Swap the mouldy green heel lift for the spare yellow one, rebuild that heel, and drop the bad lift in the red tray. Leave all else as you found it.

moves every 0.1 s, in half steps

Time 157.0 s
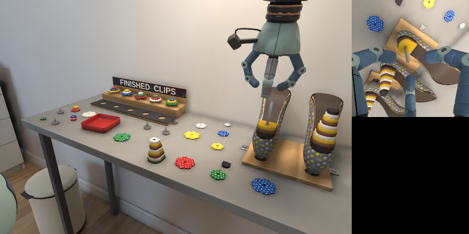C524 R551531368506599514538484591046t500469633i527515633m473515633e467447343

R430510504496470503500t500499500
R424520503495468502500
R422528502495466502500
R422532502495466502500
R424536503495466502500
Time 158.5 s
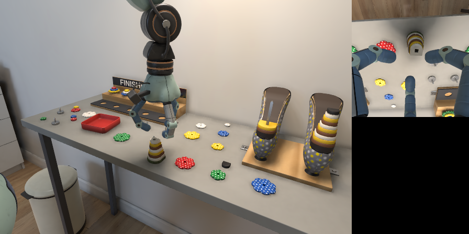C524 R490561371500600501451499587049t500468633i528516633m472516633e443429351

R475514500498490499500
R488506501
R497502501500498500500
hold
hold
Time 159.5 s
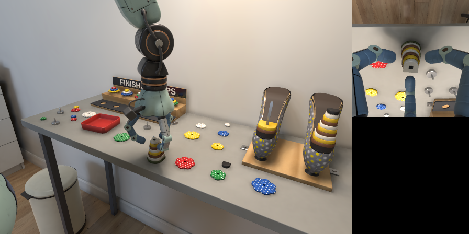C524 R488571370500600500448500586049t500468633i528516633m472516633e446433354

R500554500
R498540499
R498528499
hold
hold
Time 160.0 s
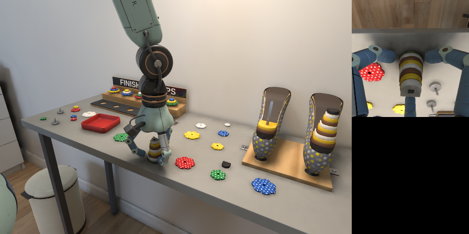C524 R488579370500600500448500586049t500468633i528516633m472516633e452439358

R500500500
Rt500505499i495497500m505498500
hold
Rm505498500
Rt500505500i496498500m505497500
Rt500506500i496498500m504497500
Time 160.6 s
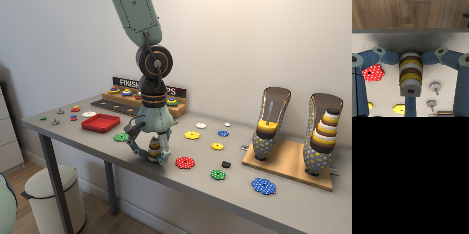C524 R488579370500600500448500586037t500473632i523513632m477513633e452439358

Ri496498500m504497500
Rt500499500i499499499m501499499
Rt500502498i495497497m506497496
Rt500505497i491495495m510495494
Rt500507496i489494494m511494494
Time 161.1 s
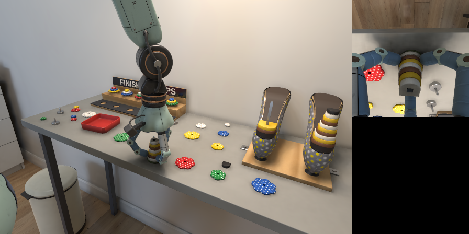C524 R488579370500600500448500586033t500475632i522512632m479512632e452439358

Rm511494494
Rt500507496
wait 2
R500488500
R502476501
R504462500
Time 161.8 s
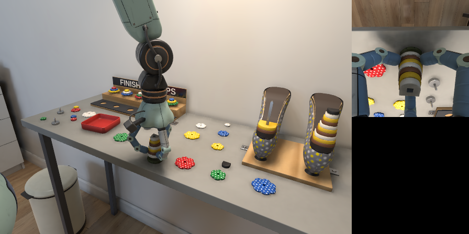C524 R488576370500600500448500586033t500475632i522512632m479512632e451437357

R512450499
R531438501
R554430501
R571430499
R580432499
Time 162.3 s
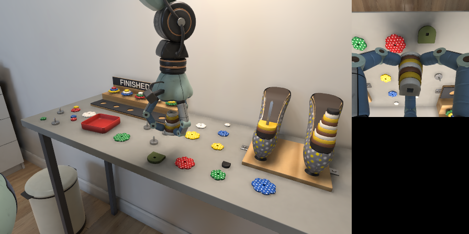C524 R501558370500600500448500586033t500475632i522512632m479512632e446431351

R586434500
R589436499
R590440500
R593444499
R593446499
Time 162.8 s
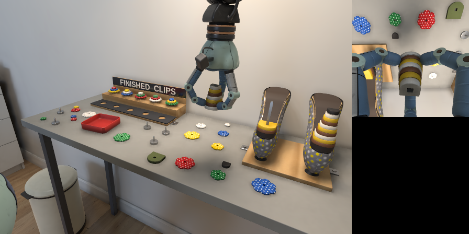C524 R526540369500600500448500586033t500475632i522512632m479512632e453435348

R593450499
R596456498
R595462500
R590472500
R579486501
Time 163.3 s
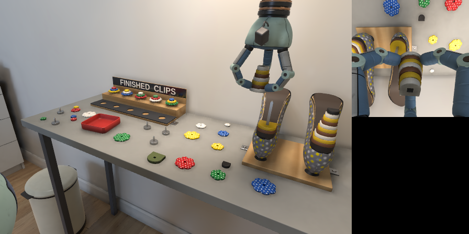C524 R551530369499600500449500586033t500475632i522512632m479512632e467449347

R559504499
R538518500
R520522501
R506518501
R500510500
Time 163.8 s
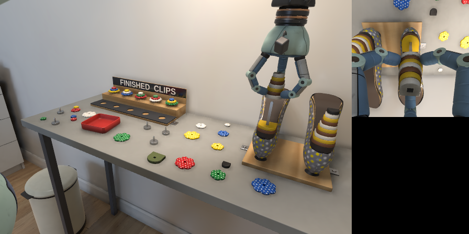C524 R558534369500600500449500586033t500475632i522512632m479512632e475460347

hold
R500500500
hold
R500500500500498500500
R500504500
R500510500500498500500
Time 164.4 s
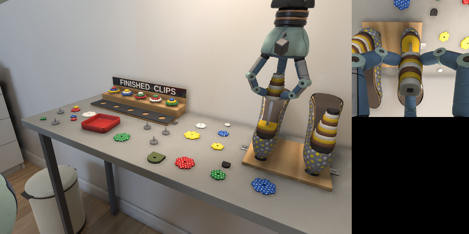C524 R558535369500600500448500585033t500475632i522512632m479512632e475460347

R500510500
R500508500
R500508500
R500508500
hold
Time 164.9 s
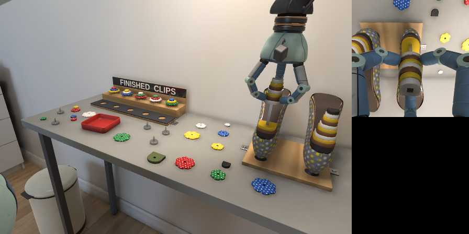C524 R558537369500600500447500585033t500475632i522512632m479512632e475461347

hold
R500502500m510494495
R500508500
R498516499
R498520499
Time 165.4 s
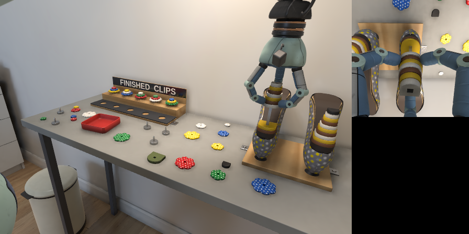C524 R558540369500600500447500585033t500475632i522512632m479512633e476461348

R500522500
R500522500
R500522500
R500524500
R500526500
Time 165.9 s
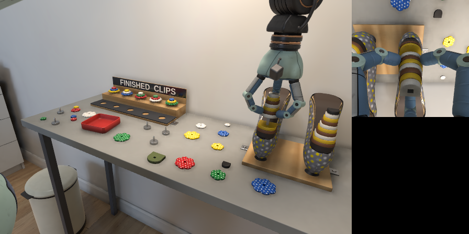C524 R558546369500600500447500585033t500475632i522512632m479512633e476463348

R500524500
R500522500
R500518500
R500514500
R500508500
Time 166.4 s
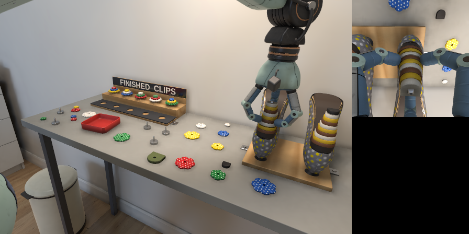C524 R558551369500600500447500585033t500475632i522512632m479512633e477465348

hold
hold
Rt500504498i494497497m505497497
Rt500501500i499500500m501500500
Rt500498500i502501500m498501500
Rt500495500i504502500m496502500
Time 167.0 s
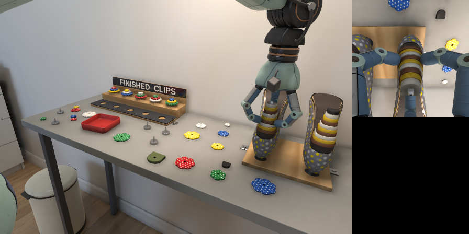C524 R558552369500600500447500585036t500474632i523513633m478513633e477465348

Rt500493500i506503500m494504500
Rt500495500i504502500
Rt500498500m497502500
hold
R500492500
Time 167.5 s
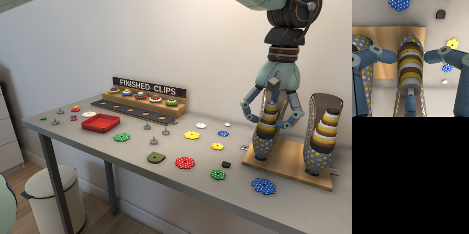C524 R558551369500600500447500585047t500469632i527515633m473516633e477465348

R500480500
R500464500
R500448500
R500440500m501500500
R496442498
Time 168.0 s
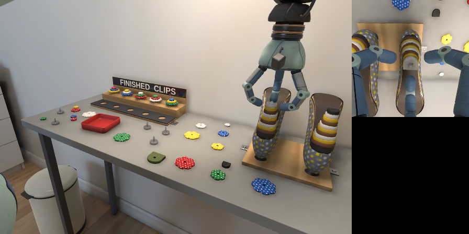C524 R558539369500600500447500585047t500469632i527515633m473516633e476461348

R488460498t500504500i496498500m504498500
R475486496m505497500
R463518494t500504500i496498500
R453550491t500506500i496498500m505497500
R448572491t500501500i499500500m501499499
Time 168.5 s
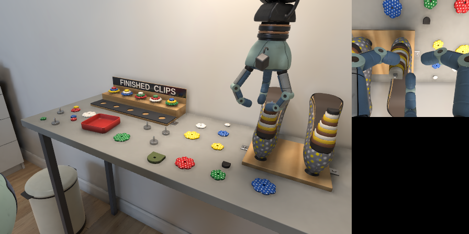C524 R548543367500600500447500585034t500475632i522513633m479513633e470452347

R448582491t500502499i496498498m504497498
R453584491t500502500i498499500m501499500
R455588492t500501499i497498498m504498498
R461582493t500504498i493496497m507496497
R470572493500502500500t500501500i499499500m501499500
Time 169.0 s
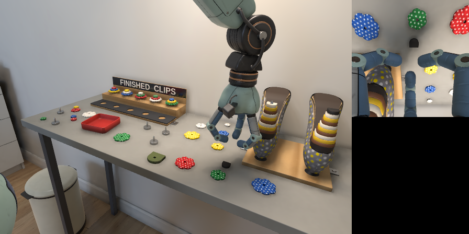C524 R536566365500600500447500585024t500478631i517510630m484509630e469452349

R481554497t500503499i496498499m504498499
R490538497t500499502i503502503m496502503
R496520498m496502502
hold
hold
